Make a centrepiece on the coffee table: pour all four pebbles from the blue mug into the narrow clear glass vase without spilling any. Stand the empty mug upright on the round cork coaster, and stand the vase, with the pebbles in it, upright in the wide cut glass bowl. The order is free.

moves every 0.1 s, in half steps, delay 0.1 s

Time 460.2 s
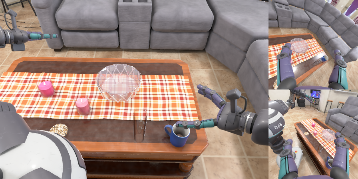C546 R532581316426532559556482581083t500450596i508549597m492549597e531564246 L435583383565538566576466445083t500550596i508451597m492451597e368605351

hold
R500504500 L500504500
R500514500e500514500 L500514500e500514500
R500526500e500528500 L500526500e500528502
R500538500e500540500 L500538500e500538500
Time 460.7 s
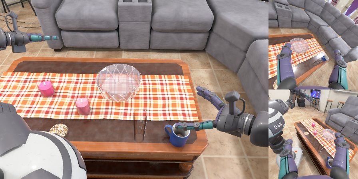C546 R532584316426532559556483581083t500450596i508549597m492549597e531565246 L435585383565538566576466445083t500550596i508451597m492451597e368607351

R500548500e502544500 L500548500e497546494
R500550498e502544498 L500550500e497548494
R500544500e500542500 L500544500e500544498
R500544500e500542500 L500544500e500542498
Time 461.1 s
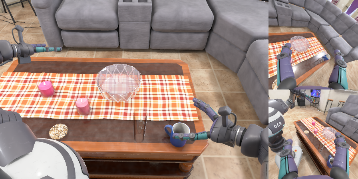C546 R532594316426532559556483581083t500450596i508549597m492549597e532574245 L435595383565538566576466445083t500550596i508451597m492451597e367616350

R500540500e500540500 L500540500e500540500
R500538500e500540500 L500538498e500540500
R500538500e500540500 L500538498e500540500
R500540500e500540500 L500540500e500540500
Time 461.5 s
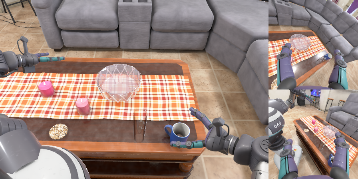C546 R532603316426532559556483581083t500450596i508549597m492549597e532583245 L435604383565538566576466445083t500550596i508451597m492451597e367625350

R500538500e500540500 L500538500e500540500
R500538500e500540500 L500538500e500540500
R500536500e498538500 L500536500e500538502
R500538500e498540500 L500538500e500540502
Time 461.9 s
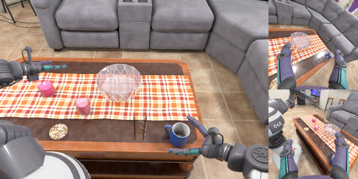C546 R532611316426532559556483581083t500450596i508549597m492549597e532592245 L435612383565538566576466445083t500550596i508451597m492451597e367633350

R500534500e498540500 L500534500e503538506
R500524498e498532500 L500524500e505530507
Re498516500
hold
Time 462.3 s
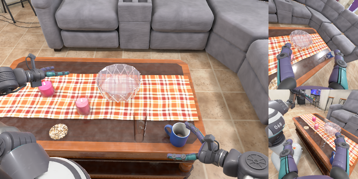C546 R532617316426532559556482581083t500450596i508549597m492549597e531600246 L435618383565538566576466445083t500550596i508451597m492451597e368641351

hold
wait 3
Rt500496498i500504498m500504498
Rt500488493i500513493m500513493
Rt500481487i500520487m500520487
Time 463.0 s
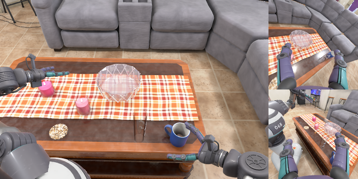C546 R532617316426532559556482581083t500450596i508550597m492550597e531600246 L435618383565538566576466445083t500550596i508451597m492451597e368641352

Rt500481485i500520485m500520485
Rt500487488
hold
Ri500503497m500503497
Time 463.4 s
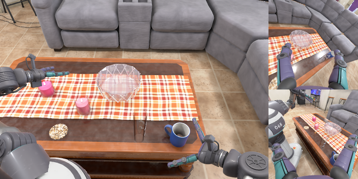C546 R532617316426532559556483581083t500430582i508570583m492570583e531600246 L435618383565538566576466445083t500550596i508451597m492451597e368641352

hold
R500502502t500501501i500499501m500499501
R505508509498504500500t500504504i500496504m500496504
R510516519498510500500t500504504
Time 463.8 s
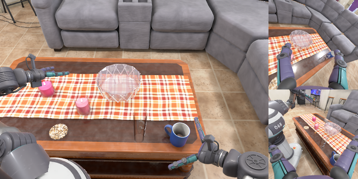C546 R532617316426532559557483581083t500428580i508572581m492572581e531600246 L435618383565538566576466445083t500550596i508451597m492451597e368641352

R518532536496522502500t500504504i500495504m500495504
R524548550494530503500i500496503m500496503
R529562555492536503500i500497502m500497502
R529572555492538503500t500501501
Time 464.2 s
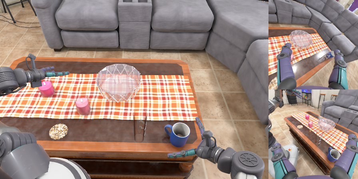C546 R537626325436533570570486570083t500432584i508566586m492566586e532602249 L435618383565538566576466445083t500550596i508451597m492451597e368641352

R526578551492538503500
R523582546490538503500t500501500
R521584540490538503500t500499498
R518586538492540503500t500502501i500494504m500494504
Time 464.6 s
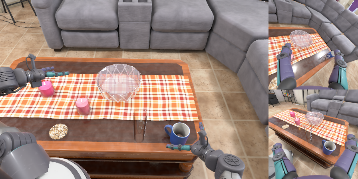C546 R543643335457537582587492549083t500433585i508566586m492566586e535606254 L435618383565538566576466445083t500550596i508451597m492451597e368641352

R516590534492540501500t500501501i500499500m500499500
R514590531492538501500i500501499m500501499
R514590531492538503500i500503498m500503498
R514592531492540503500
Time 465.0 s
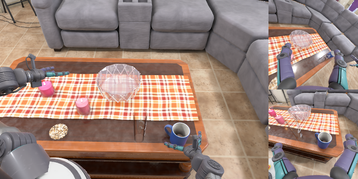C546 R546662343481542589597496523083t500434585i508564587m492564587e539615258 L435618383565538566576466445083t500550596i508451597m492451597e368641352

R513592529492540503500
R513590529490538503500
R514586531490536503500
R512578531492534503500
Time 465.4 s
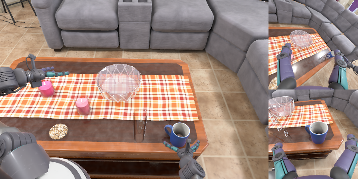C546 R549682349505547588600499495083t500434585i508565586m492565586e541635261 L435618383565538566576466445083t500550596i508451597m492451597e368641352

R511558525496524500500
R508534519498512500500
R503514512500506500500
R500504504
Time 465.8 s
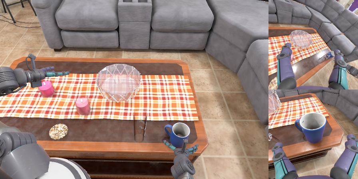C546 R552692354517550585598500480083t500434585i508565586m492565586e538649266 L435618383565538566576466445083t500550596i508451597m492451597e368641352

R500500500500500500500
hold
hold
R501506512t500502501i500498501m500498501
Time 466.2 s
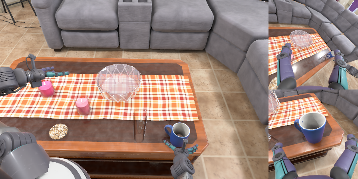C546 R552693354518550585598500479083t500434585i508565586m492565586e538650267 L435618383565538566576466445083t500550596i508451597m492451597e368641352

R503514526t500505504i500495504m500495504
R505526544t500508506i500491506m500491506
R508534555500500502500t500510507i500489507m500489507
R510534553t500508505i500493504m500493504
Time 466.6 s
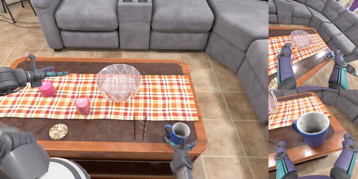C546 R552697361518550585598500480083t500440590i508560590m492560590e535651274 L435618383565538566576466445083t500550596i508451597m492451597e368641352

R511524543t500501500i500500501m500500501
R509512529t500501501i500499501m500499501
R504504518500500498500t500507503i500495502m500495502
R503500508t500524507i500481506m500481506
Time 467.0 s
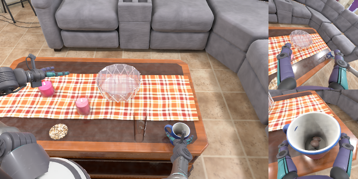C546 R554701370517550585598501480083t500444593i508556593m492556593e525652290 L435618383565538566576466445083t500550596i508451597m492451597e368641352

Rt500501501i500498501m500498501
R500500500t500508503i500493503m500493503
Rt500488496i500507498m500507498
Rt500492497m500505498
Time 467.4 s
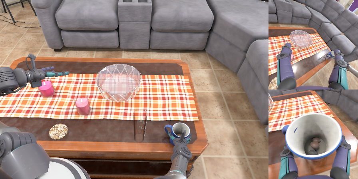C546 R554701370517550585598500480081t500455598i508547597m492547597e523652292 L435618383565538566576466445083t500550596i508451597m492451597e368641352

Rt500492496
Rt500497498
Rt500505501i500498501m500499501
Rt500508502i500494502m500496502
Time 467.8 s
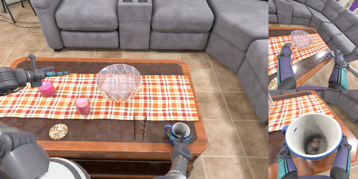C546 R554702370517550585598500480083t500447594i508552595m492552595e523652292 L435618383565538566576466445083t500550596i508451597m492451597e368641352

Rt500509502
Ri500496501m500495501
Rt500504500i500495500m500495500
Rt500503500i500495500m500495500
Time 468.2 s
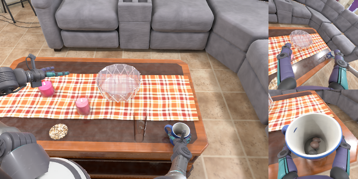C546 R554702370517550585598500480078t500456596i508546597m492546597e523652292 L435618383565538566576466445083t500550596i508451597m492451597e368641352

Ri500495500m500495500
Rt500502500i500501500m500495500
Rt500498500m500497500
Rt500516502i500485502m500487502
Rt500534498i500470501m500473501
Rt500546489i500460496m500461496
Rt500545489m500462496
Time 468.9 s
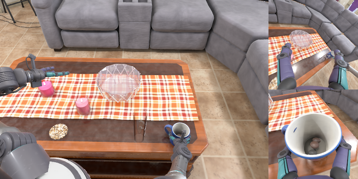C546 R554702370517550585598500480071t500459597i508543597m492542597e523652292 L435618383565538566576466445083t500550596i508451597m492451597e368641352

Rt500545487i500460495m500461495
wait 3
R500492500
R500480502
R495454507
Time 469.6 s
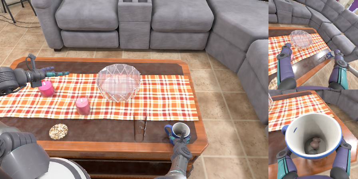C546 R554701370517550585598500480070t500460596i508543597m492542597e523652292 L435618383565538566576466445083t500550596i508451597m492451597e368641352

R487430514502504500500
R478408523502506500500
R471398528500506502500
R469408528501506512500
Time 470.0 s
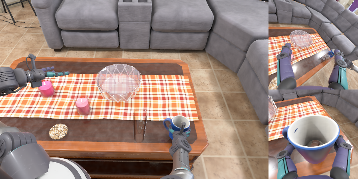C546 R552688373519550585597500477070t500460596i508542597m492541597e528642289 L436618383565538566576466445083t500550596i508451597m492451597e368641352

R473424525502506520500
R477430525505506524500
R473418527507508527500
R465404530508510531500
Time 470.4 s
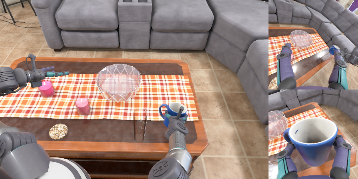C546 R546671379517551585596512473070t500460596i508542597m492542597e523625295 L435618383565538566576466445083t500550596i508451597m492451597e368641352

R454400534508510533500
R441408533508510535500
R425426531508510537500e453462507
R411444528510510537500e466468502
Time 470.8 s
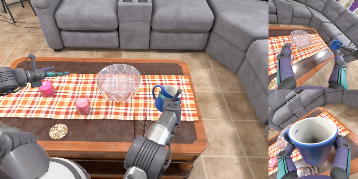C546 R536651386511549586588536469070t500460596i508542597m492542597e508612302 L435618383565538566576466445083t500550596i508451597m492451597e368641352

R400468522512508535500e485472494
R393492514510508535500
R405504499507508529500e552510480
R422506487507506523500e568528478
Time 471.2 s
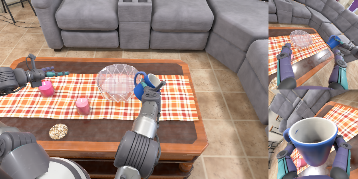C546 R515644391504544590573560467070t500460596i508542597m492542597e504606301 L435618383565538566576466445083t500550596i508451597m492451597e368641352

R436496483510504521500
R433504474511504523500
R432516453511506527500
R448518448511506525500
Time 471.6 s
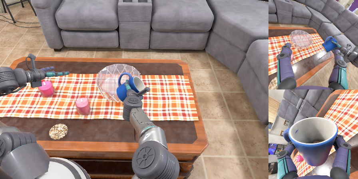C546 R500646387501540592561573468070t500460596i508542597m492542597e516613297 L435618383565538566576466445083t500550596i508451597m492451597e368641352

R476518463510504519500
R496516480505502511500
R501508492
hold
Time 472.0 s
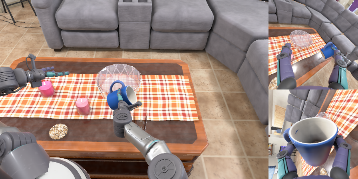C546 R493650379499534594548582471070t500460596i508542597m492542597e523622294 L435618383565538566576466445083t500550596i508451597m492451597e368641352

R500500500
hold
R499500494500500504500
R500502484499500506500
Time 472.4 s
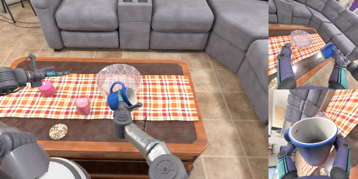C546 R493651379499534594548583470070t500460596i508542597m492542597e523622294 L435618383565538566576466445083t500550596i508451597m492451597e368641352

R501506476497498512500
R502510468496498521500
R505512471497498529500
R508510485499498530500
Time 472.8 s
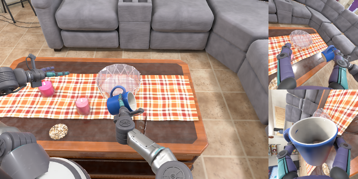C546 R493653374494536593539587469070t500460596i508542597m492542597e527624291 L435618383565538566576466445083t500550596i508451597m492451597e368641352

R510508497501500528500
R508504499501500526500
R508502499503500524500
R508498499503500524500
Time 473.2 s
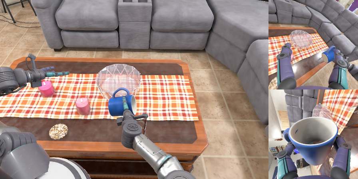C546 R495654373487534593521593469070t500461596i508542597m492542597e531629287 L435618383565538566576466445083t500550596i508451597m492451597e368641352

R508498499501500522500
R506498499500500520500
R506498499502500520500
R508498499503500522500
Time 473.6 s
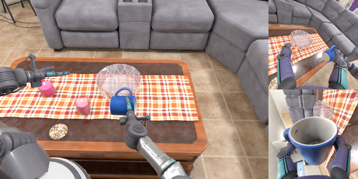C546 R496654373482530594506595470070t500461596i508542597m492542597e532633285 L435618383565538566576466445083t500550596i508451597m492451597e368641352

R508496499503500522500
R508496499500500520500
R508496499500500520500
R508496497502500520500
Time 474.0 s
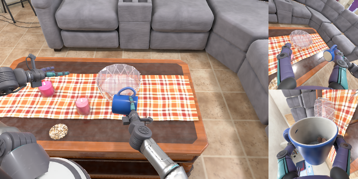C546 R498654373478526594491595471070t500461596i508542597m492542597e533636283 L435618383565538566576466445083t500550596i508451597m492451597e368641352

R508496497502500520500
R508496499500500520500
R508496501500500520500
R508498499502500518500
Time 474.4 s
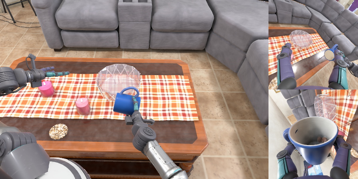C546 R500653372474522594478593472070t500461596i508542597m492542597e534639282 L435618383565538566576466445083t500550596i508451597m492451597e368641352

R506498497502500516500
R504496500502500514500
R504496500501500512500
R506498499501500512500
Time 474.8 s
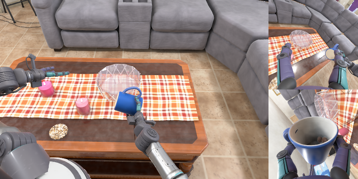C546 R501653372472518594467590473070t500461596i508542597m492542597e534642281 L435618383565538566576466445083t500550596i508451597m492451597e368641352

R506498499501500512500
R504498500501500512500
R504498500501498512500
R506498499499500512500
